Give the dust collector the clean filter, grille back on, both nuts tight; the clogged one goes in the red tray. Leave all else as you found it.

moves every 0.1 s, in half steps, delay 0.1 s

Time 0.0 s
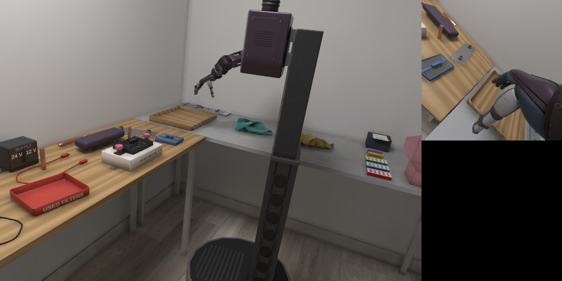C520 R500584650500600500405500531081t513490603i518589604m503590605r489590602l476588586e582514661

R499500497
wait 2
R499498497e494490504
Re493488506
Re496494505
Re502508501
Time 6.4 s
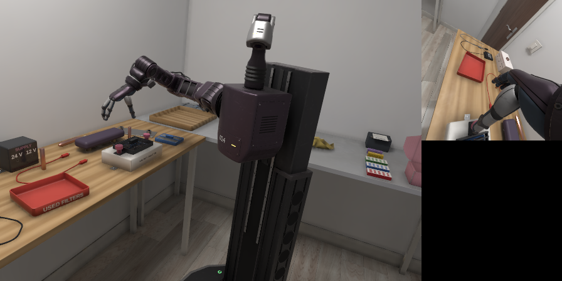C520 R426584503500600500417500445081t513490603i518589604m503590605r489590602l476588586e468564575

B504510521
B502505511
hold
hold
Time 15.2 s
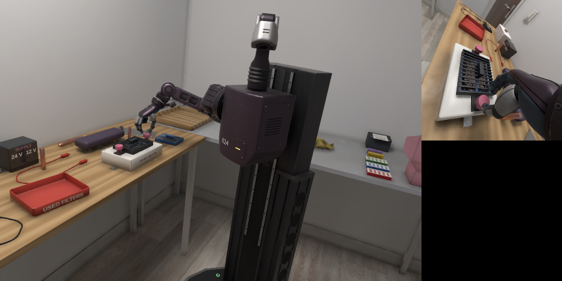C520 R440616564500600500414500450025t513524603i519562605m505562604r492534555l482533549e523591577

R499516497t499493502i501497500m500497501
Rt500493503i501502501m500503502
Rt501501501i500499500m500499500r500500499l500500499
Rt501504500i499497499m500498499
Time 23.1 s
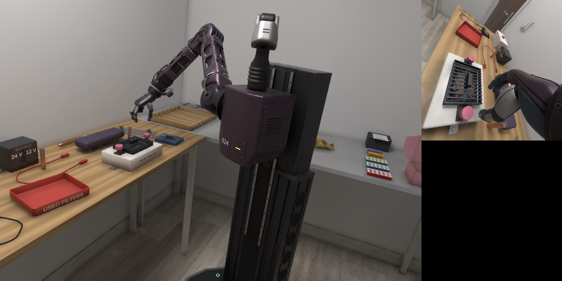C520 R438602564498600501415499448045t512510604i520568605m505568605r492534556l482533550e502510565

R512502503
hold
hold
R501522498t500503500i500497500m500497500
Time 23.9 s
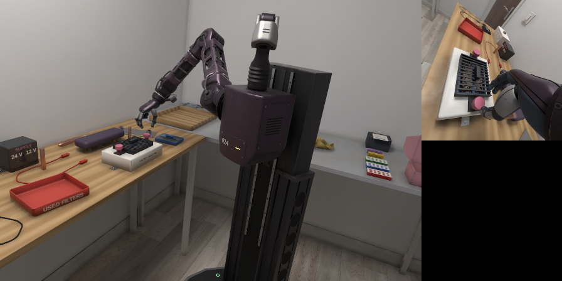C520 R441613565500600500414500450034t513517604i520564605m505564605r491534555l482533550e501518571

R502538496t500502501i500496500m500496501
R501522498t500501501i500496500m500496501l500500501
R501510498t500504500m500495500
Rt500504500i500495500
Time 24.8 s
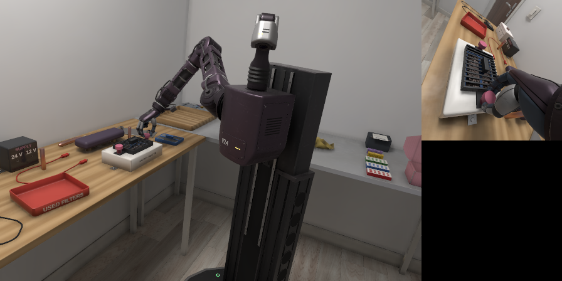C520 R441619565500600500414500450021t513525603i520558605m504559605r492534554l482533549e500523573

Rt507546466i498471487m500472485r500500498l501500498
R498498499500488500500t506545467r500500498
R499498497500466500500t504543471i499473489m500473487r500500498l500500498
R499498497500436500500t503539476i497477491m500477489r500500498l500500498e467514502
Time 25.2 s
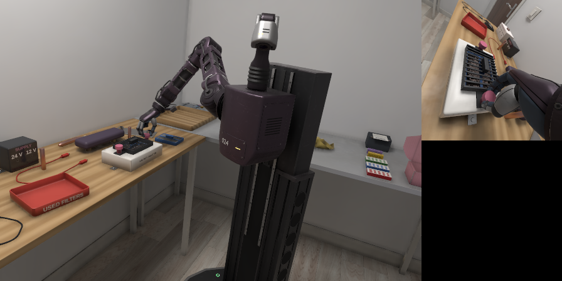C520 R441619565500600500417500444020t515525604i520558605m504559605r492534552l483533547e498523573

R499500497500408500500t501533483i499481494m500481492r500500498l500500498
R499500497500390500500t498527488i501484496m502485494r500500498l500500498
R500500496500384500500t496523490i501487496m504488495r500501498
R500500496502384501500t495519493i499490497m503489496l500501499
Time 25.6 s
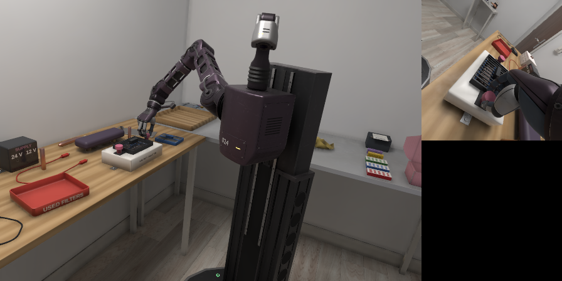C520 R441619565500600499479499402021t514524604i520557605m503558605r492534549l482533544e488529573

R502500496502384501500t496516495i499492498m502491497r500501499l500501499
R502500496501384498500t499518494i499494498
R500498496501384498500t501522492i499493498m500489496r500501499l500501499e441526480
R500498496500384500500t503526490i499492498m499487495e433502462
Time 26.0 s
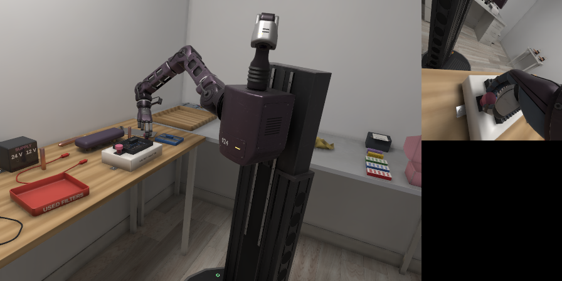C520 R441619565500600500549500413022t510522604i520555604m506558605r492535548l482534543e476535571

R502500494500388500500t504531487i498489497m499484494e432482449
R502498494500390500500t505532486i498488496m499484493r499501499e440468441
R502498494500388500500e446460435
R505500493500384500500t504531487i498489497m500486494
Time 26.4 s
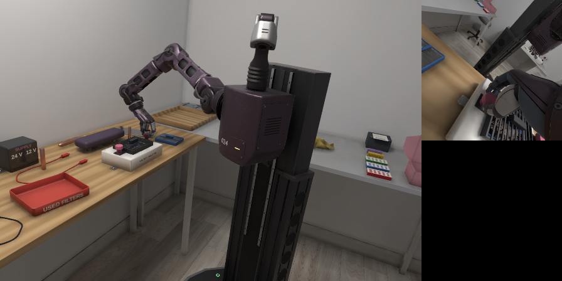C520 R440619566500600500597500474021t511522604i520555605m504557605r492536547l482535543e464529559

R505500493501384498500t503529488i498490497e482466460
R506498496498384499500t502528489i498491497m500488495e494464467
R506498496498384499500t501526490m500489496
R508500497500382500500t500525490i498492497m500490496
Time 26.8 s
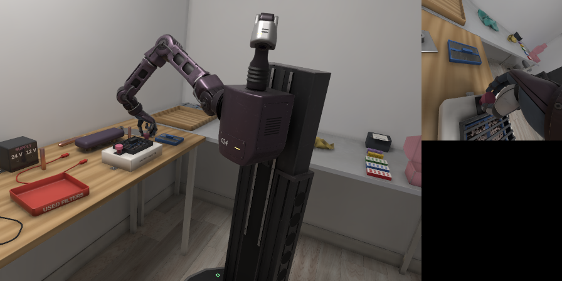C520 R440619565500600500584500554021t513522604i520555605m504557605r491536547l482535543e462521552

R508500497500382500500t500525491
R507498499500382500500t500526490
R506498500500384500500t500529488i498489497m500488495
R507498499500384500500t501530487m500487495
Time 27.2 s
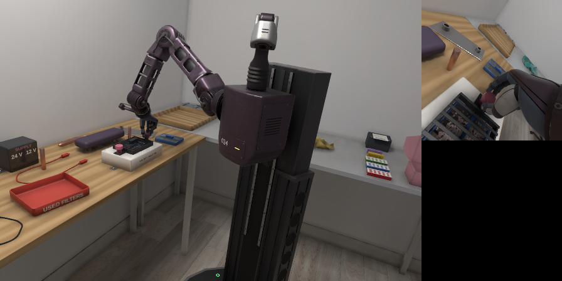C520 R440619565500600500516500599022t514522604i520556605m504557605r491536547l482535543e465513547

R509498499500382500500t501531487
R509498499498390499500t500530487e573498560
R508498501500404500500t499528488e588510575
R506498500500416500500t499527489m501488495e595520575
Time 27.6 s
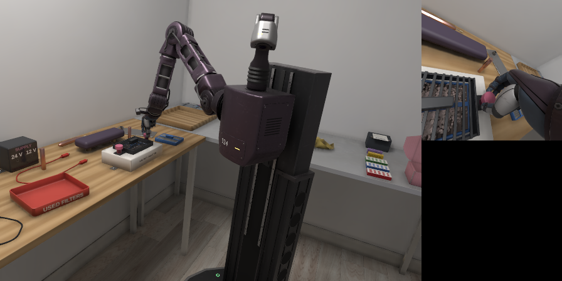C520 R440618565500600500434500575021t514523604i520556605m504557605r491536547l482535543e478512558

R506498502500424500500t499517495i499493498m501492497e606532575
R506500502500432500500t500503500i500499500m500499500
R506500500500448500500t500498500i500502500m499501500
R504500500500472500500t499497500i500503500m499504500
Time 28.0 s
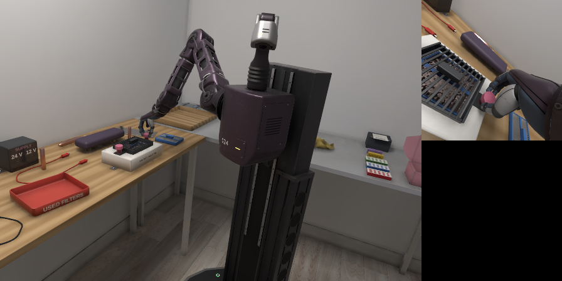C520 R440618565500600500408500540024t516522605i520558605m504558605r491536547l482535543e497519571

R501500498500498500500t498492500i499507500m500508500r500499501l500500501e519514512
R502500496500528500500t498491500i499508500l501498502e504516510
R502500494498558499500t498494500i500505500m501504500r500498505l501498504
R500500496498588499500i500501500r500499504l500499503
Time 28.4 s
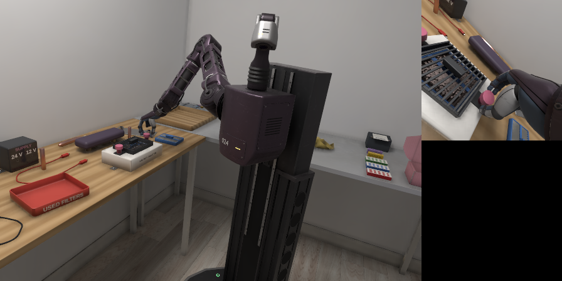C520 R441618565500600500411500546039t514514604i520566605m504565606r491535548l482534544e498521572

R499500497500608500500l500500502
R500500496501614498500r500500502l500500501e429530495
R502500496501616498500l501500501e417516477
R502500496501616498500r500500502l500500501e410500461
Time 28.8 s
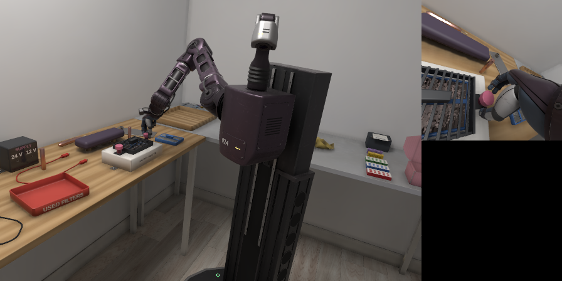C520 R441618565500600499467501594041t513512604i520566605m505566605r491534552l482533547e484526570

R499500497501616498500l500500501e414490450
R501500498500616500500r500500502l500500501e425488446
R502500496500616500500l501500501e434490445
R502498496500614500500r500500502l501500501e440492446
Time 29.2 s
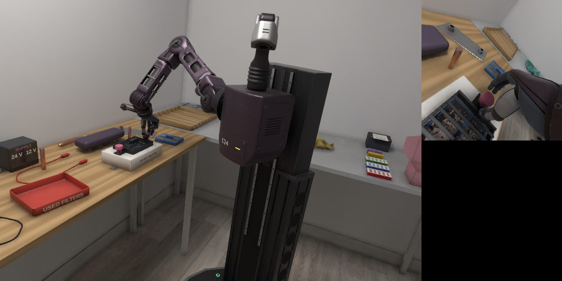C520 R441618565500600500557500582041t513512604i520566605m505566605r491534554l482533549e468524560

R502498496500616500500l500500501e446496448
R502500496500616500500l500500501e455506458
R502500496500614500500e470516479
R501498498500616500500
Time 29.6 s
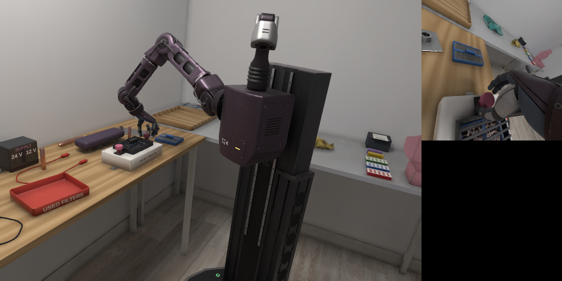C520 R441619565500600500597500524041t513512604i520566605m505566605r491534555l482533550e459524551

R501498498497618501500
R503500497497616501500e515522532
R503500497500616500500
R502498496500616500500
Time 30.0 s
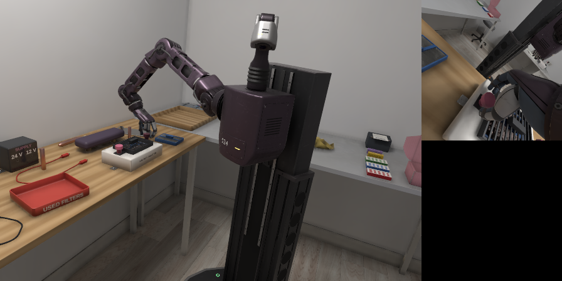C520 R441619565500600500583500444041t513512604i520566605m505566605r491534556l482533550e462527557

R500498496500614500500
R501500498500614500500
R501500498499616502500
R501498498499616502500
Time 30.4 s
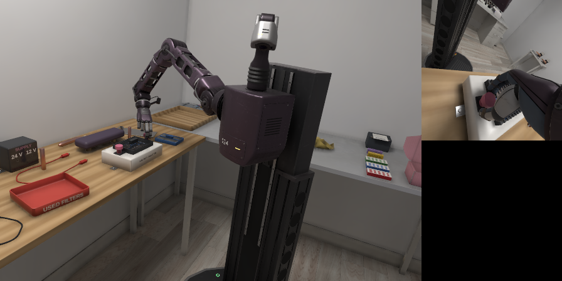C520 R441619565500600500504500400041t513512604i520566605m505566605r491534556l482533550e469524561

R502498496499616502500
R502498496500614500500
R499498497500606500500t500510500i500490500m500490500
R499498497500586500500t501511499i500495500m500495499r500500499
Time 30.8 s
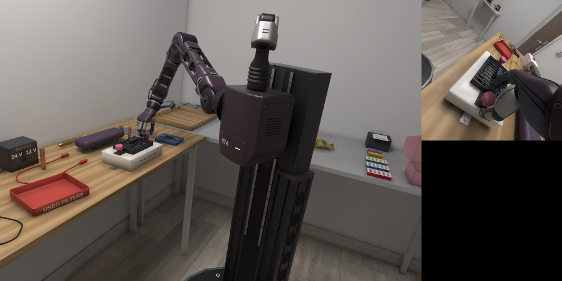C520 R441618565500600500430500429037t513514605i520564606m505563606r491534556l482533550e480517563

R501500498500558500500t500502500m500498500r500499500
R501500498500528500500t500503500i500495500m500499500r500499500
Rm501500500
Rt500504500i500499500
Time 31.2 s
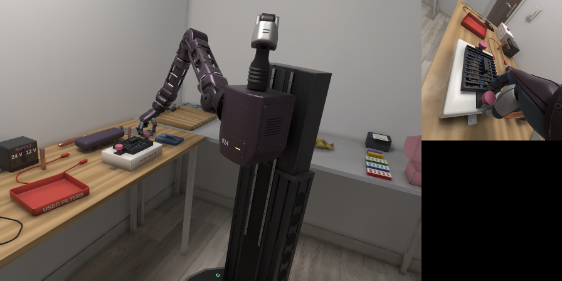C520 R441618565500600499413500450027t513520604i520559606m505561606r491533555l482533550e486516564

Rt501510498i499492498m500494498r500501500
Rt503531487i498481494m499483494r500501498l500500498
Rt506543474i497473489m499476489r500500497l501500498
R501498498502492501500t505537480i497477491m499481491r500500497
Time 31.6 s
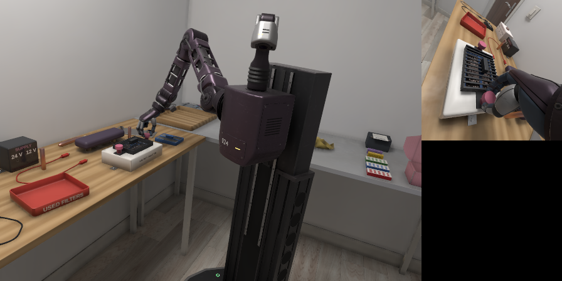C520 R441619565500600499413500450021t513524604i519557606m507559605r492534554l482533548e486516564

R500498500502470501500t503531486i498481493m498483494l501501498
R500498500500442500500t501524490i500484495m497487495r500500498
R499498497500412500500t500520492i497487496m499488496r500500498l500500498
R499500497500392500500i498486496r500500498l500500498
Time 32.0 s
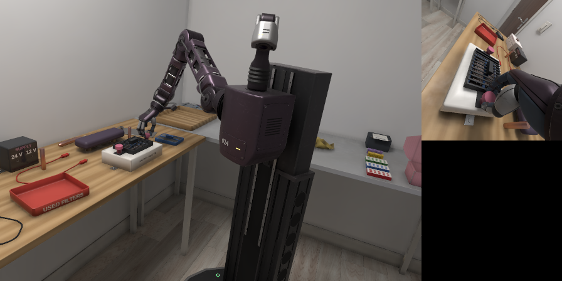C520 R441618565500600500446500416022t514523604i521556605m505558605r492534551l482533546e479518563

R501500498500384500500t501522492r500500498
R502498496500382500500t500521493i498488497m500490497r500500498l500500498
R502498496501384498500t500520494m500491497r500501498l500501498
R502500496501384498500t500520494i498490497
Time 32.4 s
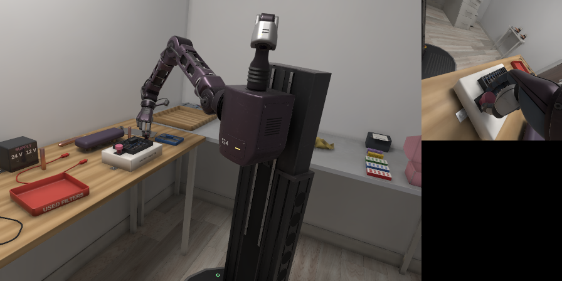C520 R441618565500600500516500401022t513522604i520555606m505557605r492534549l482534544e469525561

R502500496500384500500t501520494m500492497r500501499
R502498496500384500500t501520494r500501499l500501499e465514479
R502500496500384500500t501519494i499492498m500493498
R502500496500384500500e472494469
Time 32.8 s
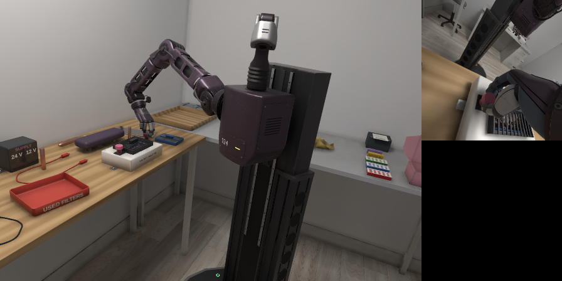C520 R440618565500600500589500455022t513521605i520555606m505557605r492535547l482535543e462528557

R503498497500384500500m500494498r500501499e469480453
R504498495500384500500t500519494
R504500495498384499500
R506498496498384499500
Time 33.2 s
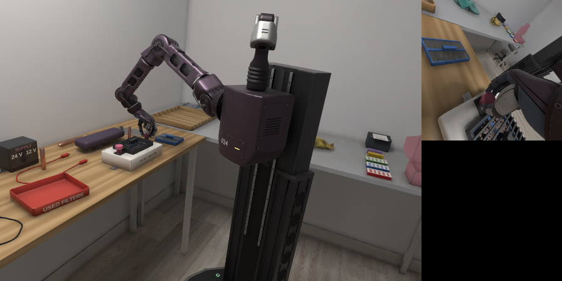C520 R440618565500600500593500535022t514521604i520555606m505557605r492536547l482535542e458522548

R506498496500382500500
R506498496500382500500
R507498499500382500500e515464478
R507498499500384500500e529474508
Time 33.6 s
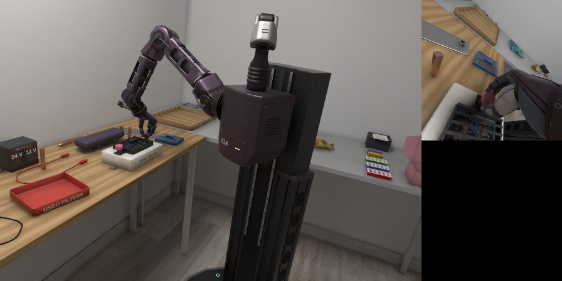C520 R440618565500600501536500593022t514521604i520555606m505557605r492536547l482535542e459514541

R507498499500386500500
R507498499498384499500e542482530
R507498499498384499500
R509498499498390499500e584502579
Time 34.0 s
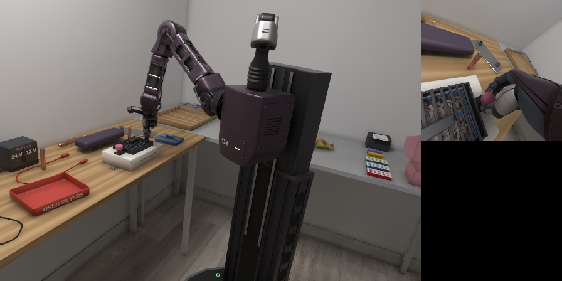C520 R440618565500600500464500593022t514521604i520555606m505557605r492536547l482535542e468511548

R509498499500410500500e593512585
R507500499500424500500t498520494e590518575
R506498500500430500500t498515496i499494498m500496498e598528572
R506498500500434500500t499505499i499498499m500498499e607538571
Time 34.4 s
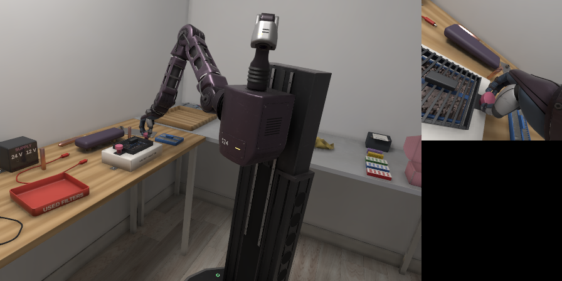C520 R440618565500600500418500557022t514522604i521556606m505557605r492536547l482535542e487514564

R506500500500442500500t500499500i500501500m500501500
R506500500498466499500t500496500i500503500m500503500
R505500498498490499500t499495500i500504500m500505500e525514512
R502500496498522499500t498491500i499510499m500509500r500499503l500499503e509514510
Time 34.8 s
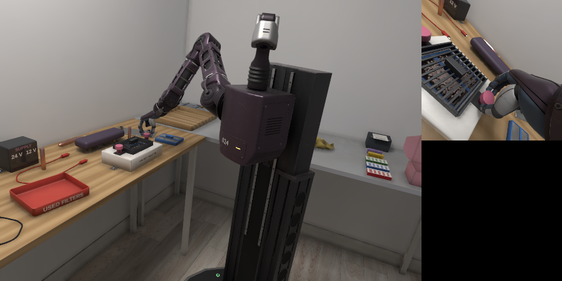C520 R441618565500600500406500533030t515518605i521560606m505560605r492536547l482535542e499519571

R502500496498548499500t498494500m500505500l500499502
R502500496500580500500t499497500i499504500r500498506l501498505
R500500496500602500500t499500500r500499503l500499502
R500500496501614498500i500498500l501498503
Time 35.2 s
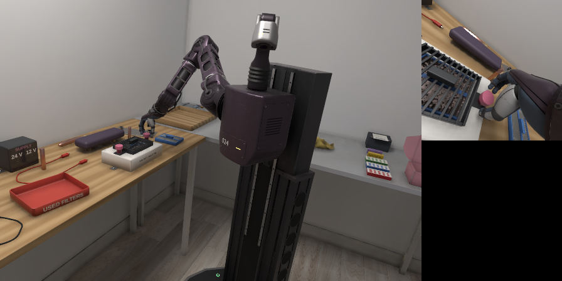C520 R441618565499600500434500576041t513513605i520567606m505566605r492534552l482533547e493523572

R502500496501616498500r500500502l501499502e418522484
R502502496501618498500e410502466
R502502496500616500500l500500501e412492451
R502500496500616500500r500500502l500500501e421488444
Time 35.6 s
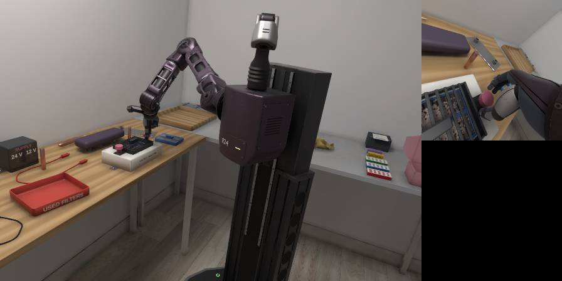C520 R441618565500600500512500599040t513513605i520566605m505565605r492534554l483532549e476525566

R502500496500616500500e429488441
R502500496500616500500e437490442
R502500496500616500500l500501501e443496444
R501498498498616499500e452504454
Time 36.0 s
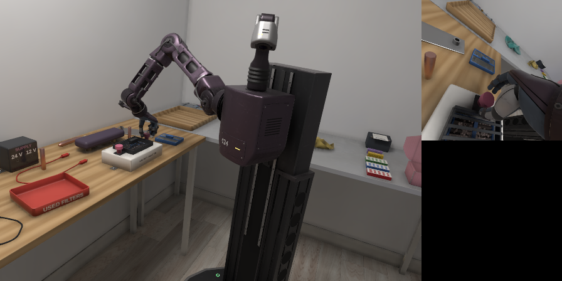C520 R441618565500600501587500549040t513513605i520566605m505565605r492534555l482533550e463522554

R501500498498616499500e465516475
R501498498500616500500e483522500
R502500496500616500500
R503500497497616501500
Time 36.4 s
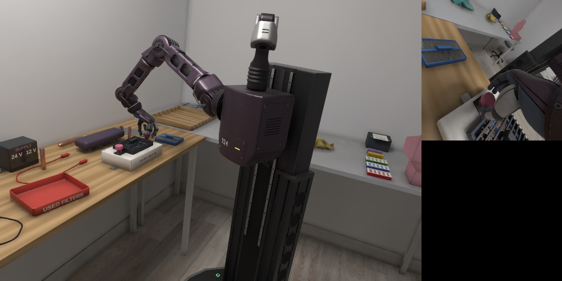C520 R441618565500600501597500478040t513513605i520566605m505565605r492534555l482533550e459526553

R503500497497614501500
R502498496500614500500
R502498496500614500500
R502500496500616500500
